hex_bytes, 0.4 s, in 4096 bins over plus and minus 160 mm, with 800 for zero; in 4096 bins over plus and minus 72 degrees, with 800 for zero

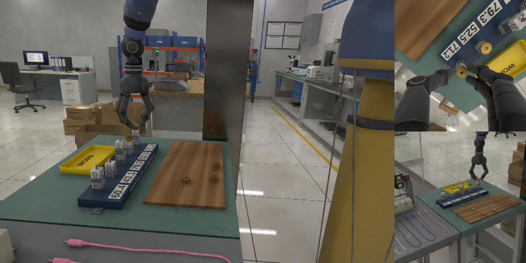R -220 250 872, 0 100 0, -78 0 -63, 26, tips 0 -25 177, 15 23 178, -15 23 178. Base. Camera 373, 1 31 95, 100 -3 0

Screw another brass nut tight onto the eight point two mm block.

7F57FF7FA7F57F971CD1D800800800800800800800800800800800800
